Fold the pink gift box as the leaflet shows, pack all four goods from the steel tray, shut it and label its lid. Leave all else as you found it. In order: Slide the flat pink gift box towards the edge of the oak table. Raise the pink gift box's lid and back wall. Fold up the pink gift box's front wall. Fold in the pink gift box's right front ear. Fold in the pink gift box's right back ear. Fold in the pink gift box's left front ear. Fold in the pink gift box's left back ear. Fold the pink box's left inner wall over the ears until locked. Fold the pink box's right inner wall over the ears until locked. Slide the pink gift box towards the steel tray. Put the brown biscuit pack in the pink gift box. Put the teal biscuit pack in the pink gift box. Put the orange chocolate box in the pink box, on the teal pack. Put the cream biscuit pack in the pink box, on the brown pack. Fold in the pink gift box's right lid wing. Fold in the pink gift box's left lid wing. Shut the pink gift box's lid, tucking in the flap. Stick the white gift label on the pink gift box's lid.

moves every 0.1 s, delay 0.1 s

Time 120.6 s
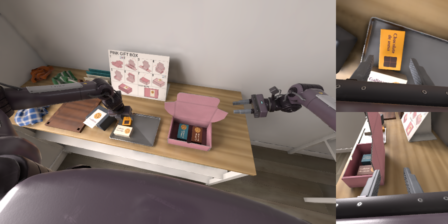C555 R586628347410540518520500598045e617564268 L436664348499599517600500501070e389557294 E512555

L500518499
L500517498
L500510499
hold
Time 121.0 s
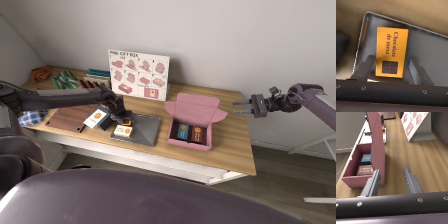C555 R586628347410540518520500598045e617564268 L436671348499599517600500501070e390559295 E512555

hold
L500499499501500500476
L500499499
hold
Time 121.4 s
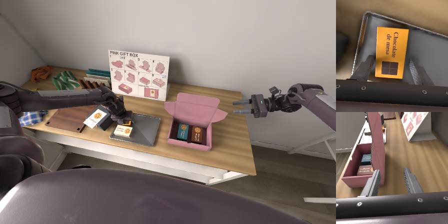C555 R586628347410540518520500598045e617564268 L436671349499598518600500501070e390559295 E512555

hold
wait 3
L500499499500500500493
L500499499500500500504
hold
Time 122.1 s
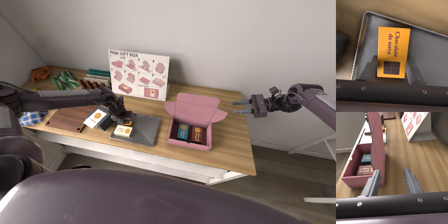C555 R586628347410540518520500598045e617564268 L436671349499598518600501501051e390559295 E512555

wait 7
L499499499
hold
hold
hold
L501477499
L505458497
L517461492500501500500
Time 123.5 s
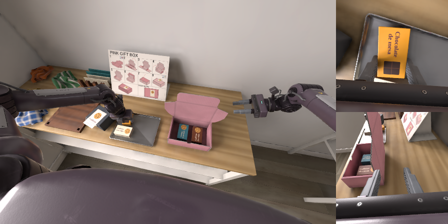C555 R586628347410540518520500598045e617564268 L437662348500598518600500501051e388556293 E512555

L531475485499502500500e508493511
L542485483500503500500e516496519
L547490481500504500500e520500522
L549492480500504500500e526502525
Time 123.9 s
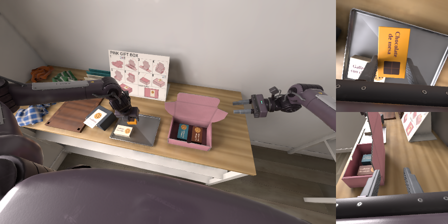C555 R586629347410540518520500598045e617565268 L453655342500598518600500496051e393555299 E512555

L548492479500504500500e530502526
L548492478500504500500
L548492479500503499500
L548492481500503499500
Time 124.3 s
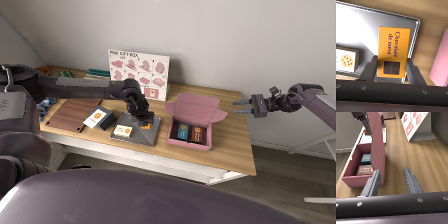C555 R586628347410540518520500598045e617564268 L475651333501598517600500491051e406556310 E512555

L548493482500504500500e544502523
L549495487500504500500e548500521
L550497492500503500500
L551498495500503500500
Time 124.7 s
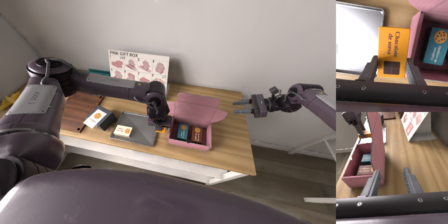C555 R586628347410540518520500598045e616565268 L497650328502598517599501486051e426557319 E512555

L550499497500504499500
L548501498500504499500
L543506499501503499500e545505501
L526519499e530508499
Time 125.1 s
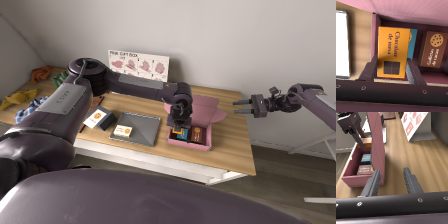C555 R585628347410540518520500598045e616565268 L518651327503599517598500481051e447560321 E512555

L510531499
L500532500
L497524500
L498512499
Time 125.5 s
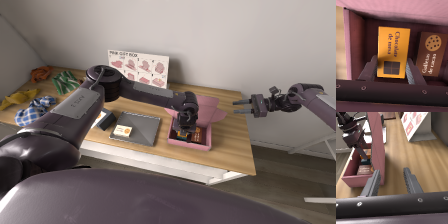C555 R585628347410540518520500598045e616564268 L521664328503598517598500480051e451566320 E512555

hold
L499500499
L499500499
L499500499500500500518
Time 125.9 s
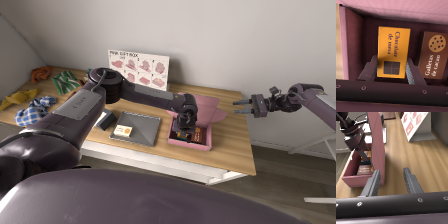C555 R585628347410540518520500598045e616564268 L521664328503598517598500480051e451567320 E512555

hold
hold
hold
hold
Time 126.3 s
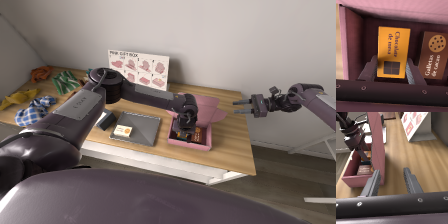C555 R585628347410540518520500598045e616564268 L521664328503598517598500480060e451567320 E512555

hold
L498496500
L499477499
L497459499
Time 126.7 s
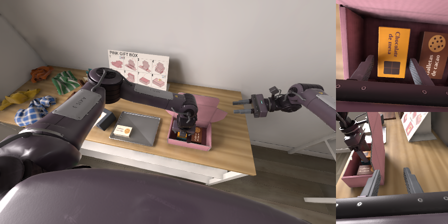C555 R585628347410540518520500598045e616564268 L521661327503598517598500480069e450565320 E512555

L485462499500499500500e485479504
L472475499500498500506e475485502
L459488500500497500500e464492499
L450497500500497500510e455495496
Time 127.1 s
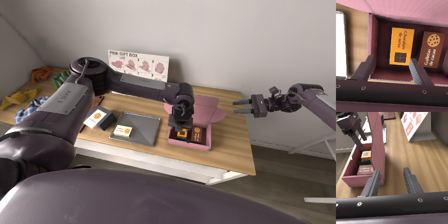C555 R585629347410540518520500598045e616565268 L510649327503598518599500483069e438559321 E512555

L448500500500497500500e455497492
L451500500e456497489
L458501500500503500500e460497487
L465502500500509500500e464497486
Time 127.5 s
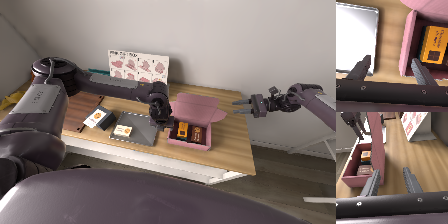C555 R586629347410540518520500598045e617565268 L490650328503598518599500483079e419557316 E512555

L472502501499515501500
L476502501499517501500
L478501502500518500500
L478501501500518500500
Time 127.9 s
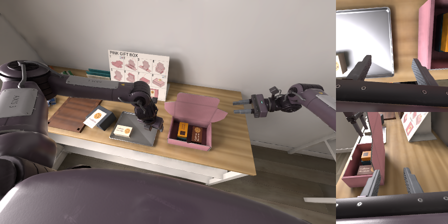C555 R586628347410540518520500598045e616564268 L479650328507599516591500460079e406555310 E512555

L478501501500518500500
L478502501500518500500
L479502501500518500500
L479502501500518500500
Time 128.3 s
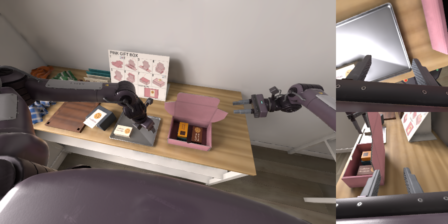C555 R586628347410540518520500598045e617564268 L470651329511599513577500436079e396554302 E512555

L478501501500518500500e485494486
L478501502500518500500
L479501502501518500500
L478502501500518500500
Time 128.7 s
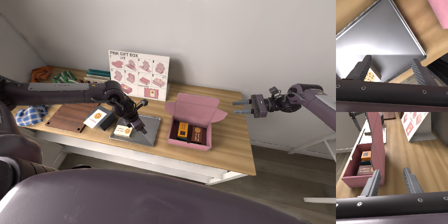C555 R586629347410540518520500598045e617565268 L461652330514598510556500417079e389553295 E512555

L478502501500518500500
L478502501500518500500
L479501501500518500500
L479501501500518500500
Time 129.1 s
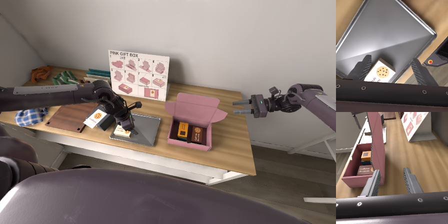C555 R586628347410540518520500598045e617565268 L451653331517598505531500405079e385552289 E512555

L478502500500518500500
L478502500500518500500
L478501501500518500500
L478501501500518500500
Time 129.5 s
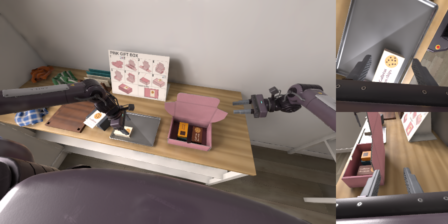C555 R586628347410540518520500598045e617565268 L442654331518598500504500400079e382552285 E512555

L478501501500518500500
L480501501501517500500
L488501500501510501500
L496500499500503501500
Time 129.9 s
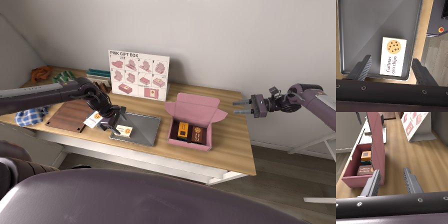C555 R586628347410540518520500598045e617565268 L434655332517598497481500402079e381552282 E512555

hold
hold
L500516498500500500503
L499531497e508504514
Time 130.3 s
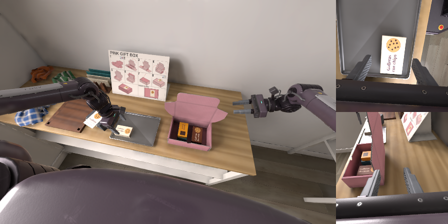C555 R586628347410540518520500598045e617565268 L434658332517599497481500402079e381552284 E512555

L498533497
L499524499
L500513498
L500503499
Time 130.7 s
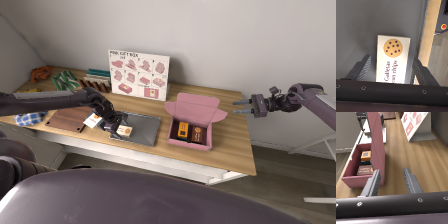C555 R586628347410540518520500598045e617564268 L433668331517599496481500402082e384554287 E512555

hold
L500499498500500500471
hold
hold
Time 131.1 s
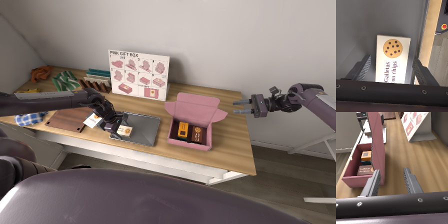C555 R586628347410540518520500598045e617564268 L433668331517599496481500402082e384554288 E512555

hold
hold
hold
hold
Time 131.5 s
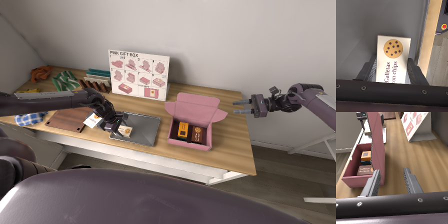C555 R586628347410540518520500598045e617564268 L433668331517599496481500402057e384554288 E512555

hold
L500499499501500500495
hold
L500500499500500500500
hold
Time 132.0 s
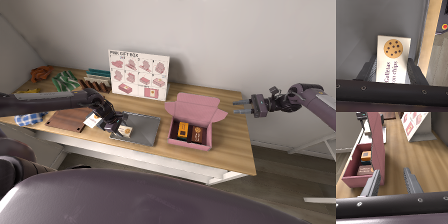C555 R586628347410540518520500598045e617564268 L433668331517599497481500402057e384554288 E512555

hold
hold
hold
L501478499
L504458499500499500500
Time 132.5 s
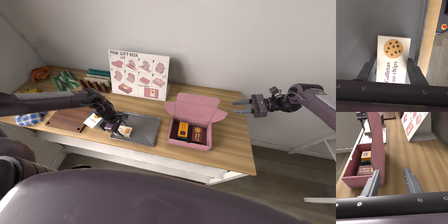C555 R586628347410540518520500598045e617564268 L434665331517599497481500402057e383553286 E512555

L515461498500493500500
L528476496500487500500
L537487496500484500500
L541492497500482500500e514496523
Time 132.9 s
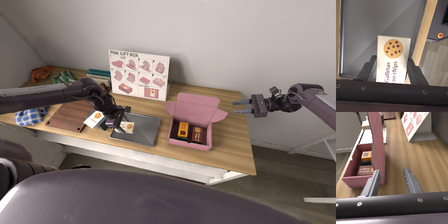C555 R586628348410540518520500598045e617564269 L444653331517599500498500400057e383552287 E512555

L543493496500481500500e518498525
L542492496500481500500e519501525
L541493494500482499500e521501525
L541493495500482499500
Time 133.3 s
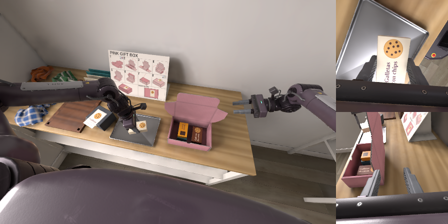C555 R586628347410540518520500598045e617565268 L463651329516599504526500403057e390551296 E512555

L542493495500481500500
L542493495500481500500
L542494496500481500500
L543495496500481499500
